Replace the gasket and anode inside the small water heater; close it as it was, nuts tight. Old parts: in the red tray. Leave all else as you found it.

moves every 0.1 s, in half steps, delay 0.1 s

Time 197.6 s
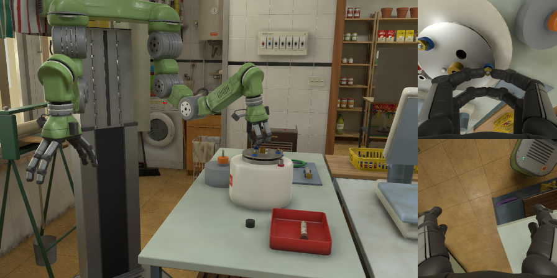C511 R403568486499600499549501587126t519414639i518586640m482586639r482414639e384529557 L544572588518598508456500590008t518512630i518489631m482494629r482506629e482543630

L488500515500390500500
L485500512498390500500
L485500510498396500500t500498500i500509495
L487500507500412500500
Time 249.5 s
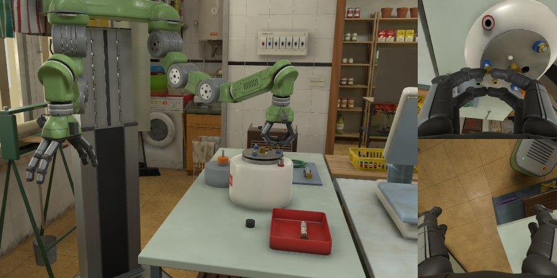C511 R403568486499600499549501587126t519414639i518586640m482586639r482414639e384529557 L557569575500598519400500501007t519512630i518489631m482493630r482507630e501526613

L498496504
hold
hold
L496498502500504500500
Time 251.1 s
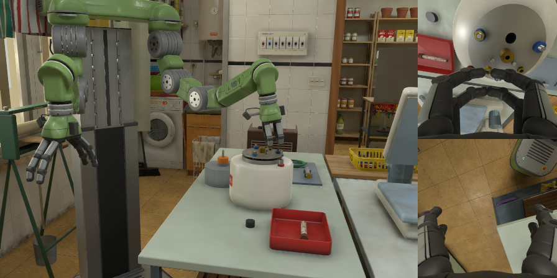C511 R403568486499600499549501587126t519414639i518586640m482586639r482414639e384529557 L553568563519598497520500598007t519512631i518489631m482494630r482506630e491534617

L490500481498602500500
L490498483500598500500
L492500485500586500500
L495500486500570498500
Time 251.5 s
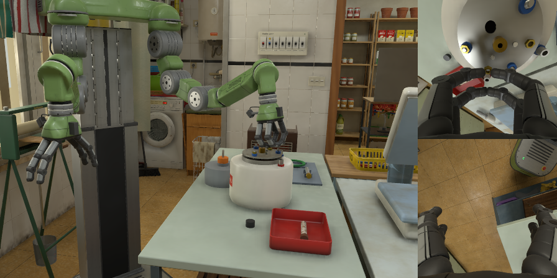C511 R403568486499600499549501587126t519414639i518586640m482586639r482414639e384529557 L551568559513598486575500566007t519512631i518489631m482494630r482506630e491534619

L495510492500548500500i501508495
L496520496500528500500i501508495
L496524500498514500500t500496498i501507496m500504498r500496498
L498522502t500497499i501505498m500502499r500498499
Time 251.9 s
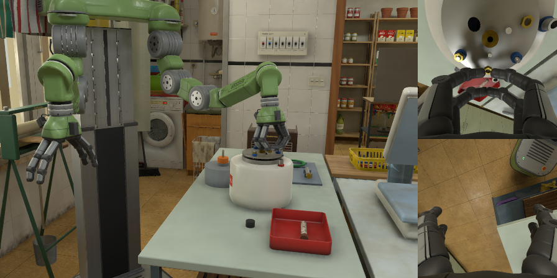C511 R404568486499600499549501587126t519414639i518586640m482586639r482414639e384529557 L550572556508598482592500539007t519512631i518489631m482494630r482506630e492533619

L498514502i502504498
L498504502i502504497
Li502504497
Li502504498
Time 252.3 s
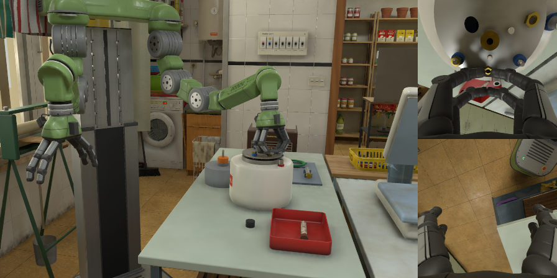C511 R403568486499600499549501587126t519414639i518586640m482586639r482414639e384529557 L550574556507598482592500539007t519512631i518489631m482494630r482506630e492534619

Lt500498498i501503498m500502499r500498499
Lt500499500i500501500m500501500r500499500
Lt500501500i500499500m500499500r500501500
Lt500502500
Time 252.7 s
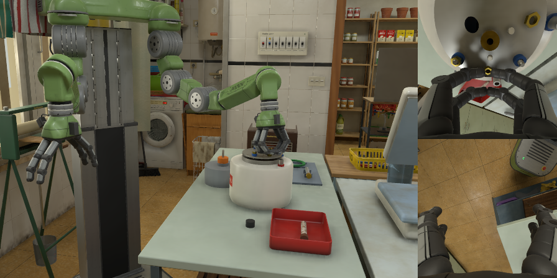C511 R403568486499600499549501587126t519414639i518586640m482586639r482414639e384529557 L550574556507598482592500539007t519512631i518489631m482493630r482507630e492534619

Lt500503500i500497500m500498500r500502500
Lt500506500i500494500m500491500r500509500
Lt500506500i500493500m500489500r500511500
hold
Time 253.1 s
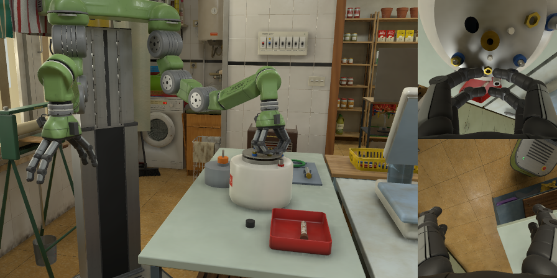C511 R403568486499600499549501587126t519414639i518586640m482586639r482414639e384529557 L550574556507598482592500539018t519518631i518484631m482486630r482514630e492534619

hold
hold
Lt500499499
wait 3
L498496502
L498476502502502500500
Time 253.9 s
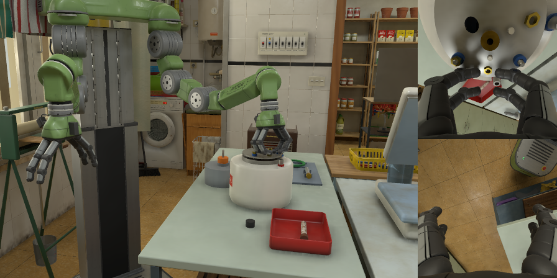C511 R403568486499600499549501587126t519414639i518586640m482586639r482414639e384529557 L550574556507598482592500539022t519519630i518481631m482481630r482519630e492534619

L496458502502510500500
L490464505500538500500
L481480508500566500500
L475492511500588500500
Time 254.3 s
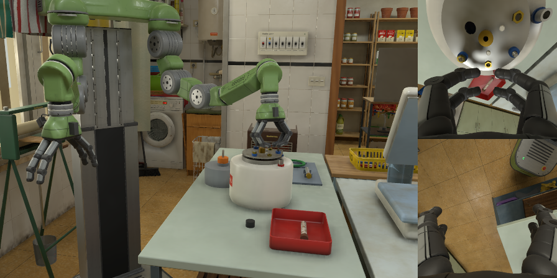C511 R403568486499600499549501587126t519414639i518586640m482586639r482414639e384529557 L548568557504598482598500521022t519519630i518481631m482481630r482519630e493531619

L473494511500602500500
L471496511500608500500
L471496511500610500500
L471496511500610500500
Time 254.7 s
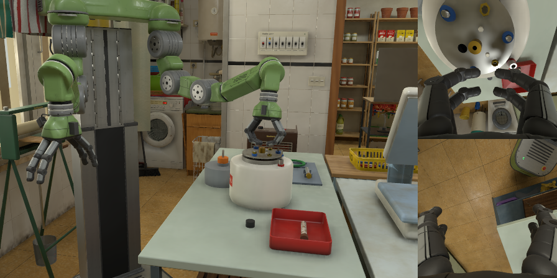C511 R404568486499600499549501587126t519414639i518586640m482586639r482414639e384529557 L542567559491598484586500449022t519519630i518481631m482481630r482519630e493527620

L469494511500610500500
L469494511500610500500
L469494511500608500500
L471494509500598500500
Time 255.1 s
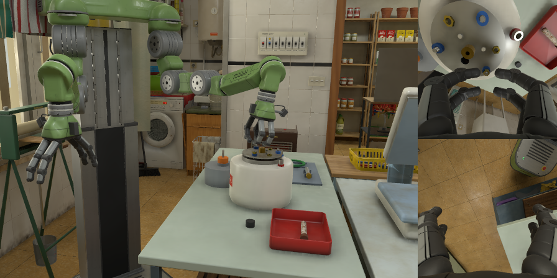C511 R404568486499600499549501587126t519414639i518586640m482586639r482414639e384529557 L536566561482598496522500403022t519519630i518481631m482481630r482519630e493518618

L477498508500586500500
L483506508500562500500
L489514507500538500500e495504492
L494512505500518500500
